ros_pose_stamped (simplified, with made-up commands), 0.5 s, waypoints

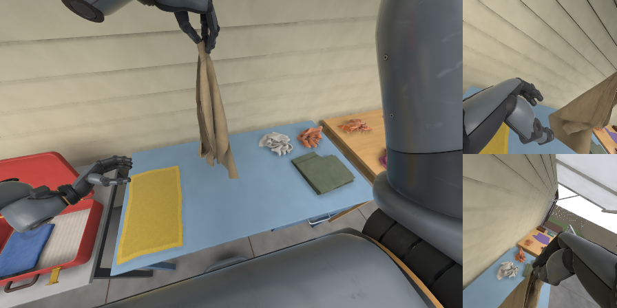R 590 -66 1556, 27 -24 -93, 5 -96 26, 0, tips 16 40 123, 24 49 124, 6 52 124, -13 48 121. L 489 261 1234, 8 -94 -34, -100 -8 1, 61, tips 17 -8 124, 27 -85 125, 6 -86 124, -16 -85 121. Base. Head -14 52. Camera 124 -18 1685, 60 -15 -78, -25 -97 0
right_pose: {position: {x: 0.5905, y: -0.0658, z: 1.5564}, orientation: {x: 0.983, y: 0.040, z: 0.130, w: 0.127}}
right_gripper: {position: 0.0000}
right_thumb: {thumb_x: 0.0158, thumb_y: 0.0396, thumb_z: 0.1229}
right_index: {index_x: 0.0237, index_y: 0.0493, index_z: 0.1244}
right_middle: {middle_x: 0.0056, middle_y: 0.0520, middle_z: 0.1243}
right_ring: {ring_x: -0.0126, ring_y: 0.0475, ring_z: 0.1213}
left_pose: {position: {x: 0.4892, y: 0.2614, z: 1.2339}, orientation: {x: 0.604, y: -0.553, z: 0.421, w: 0.390}}
left_gripper: {position: 0.0610}
left_thumb: {thumb_x: 0.0170, thumb_y: -0.0078, thumb_z: 0.1240}
left_index: {index_x: 0.0271, index_y: -0.0852, index_z: 0.1246}
left_middle: {middle_x: 0.0056, middle_y: -0.0855, middle_z: 0.1244}
left_ring: {ring_x: -0.0160, ring_y: -0.0849, ring_z: 0.1214}
base: {forward: 0.0000, left: 0.0000, turn_left: 0.000}
head: {pan: -0.250, tilt: 0.901}

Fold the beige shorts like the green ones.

right_pose: {position: {x: 0.5900, y: -0.0658, z: 1.5573}, orientation: {x: 0.983, y: 0.040, z: 0.130, w: 0.127}}
right_thumb: {thumb_x: 0.0205, thumb_y: 0.0666, thumb_z: 0.1101}
right_index: {index_x: 0.0223, index_y: 0.0328, index_z: 0.1167}
right_middle: {middle_x: 0.0056, middle_y: 0.0443, middle_z: 0.1205}
right_ring: {ring_x: -0.0131, ring_y: 0.0481, ring_z: 0.1208}
left_pose: {position: {x: 0.4890, y: 0.2613, z: 1.2340}, orientation: {x: 0.604, y: -0.553, z: 0.421, w: 0.390}}
left_gripper: {position: 0.0612}
left_thumb: {thumb_x: 0.0169, thumb_y: -0.0079, thumb_z: 0.1240}
left_index: {index_x: 0.0270, index_y: -0.0850, index_z: 0.1244}
left_middle: {middle_x: 0.0056, middle_y: -0.0855, middle_z: 0.1239}
left_ring: {ring_x: -0.0163, ring_y: -0.0851, ring_z: 0.1214}
